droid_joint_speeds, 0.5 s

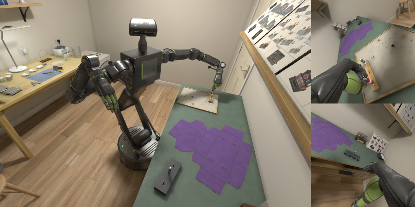R joints -26 68 82 129 93 -110 18, 257 -440 342, 0 0 -100, 100 0 0, 96, tips 15 -12 123, 21 106 124, 4 106 125, -13 107 122, -28 104 102. L joints 88 74 -113 44 146 -80 -106, 410 585 101, 1 0 -100, -44 90 -1, 4, tips 15 -38 123, 23 -57 124, 6 -58 124, -10 -43 56, -22 -42 51. Torso joints 450. Base. Camera 853 -756 835, -53 60 -60, 72 69 6

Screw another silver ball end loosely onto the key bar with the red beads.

[0.00, 0.00, 0.00, 0.00, 0.00, 0.00, 0.00, 0.00, 0.000, 0.000, 0.000, 0.000, 0.000, 0.000, 0.000, 0.000, 0.000, 0.000, 0.000, 0.000, 0.000, 0.000, 0.000, 0.00, 0.01, 0.01, 0.02, 0.00, 0.03, 0.03, 1.00, -0.002, 0.007, 0.002, 0.001, -0.004, 0.001, 0.000, -0.004, 0.002, 0.000, 0.000, 0.000, 0.000, 0.000, 0.000, 0.000, 0.000, 0.000, 0.000]
